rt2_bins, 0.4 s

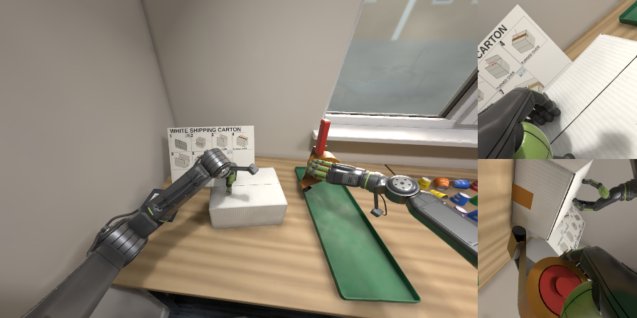R 554 -388 200, 96 -3 -27, 2 100 -6, 96, tips 16 -8 123, 22 112 121, 5 108 125, -12 104 122, -28 101 104. L 543 -15 148, 0 -1 -100, -97 23 0, 57, tips 15 -12 124, 20 -85 125, 4 -83 125, -12 -86 122, -28 -88 109. Base. Head -5 38. Camera 107 -10 616, 79 -6 -61, -8 -100 0

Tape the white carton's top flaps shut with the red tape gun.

0 122 137 132 109 123 137 20 128 128 128 127 127 128 128 128 128 129 128 128 128 128 128 128 128 128 128 128 128 94 128 128 128 128 128 128 128 128 128 128 128 128 128 128 128 128 128 128 128 128
